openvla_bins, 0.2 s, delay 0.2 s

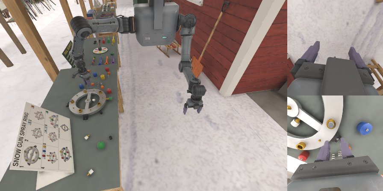R -506 -104 1223, 3 73 69, -84 -35 41, 34. L 356 120 1000, 3 73 69, -100 8 -4, 94. Base. Camera 832, -3 -73 -69

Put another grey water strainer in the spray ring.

140 113 145 128 150 149 92 128 128 128 128 128 128 255 128 128 128
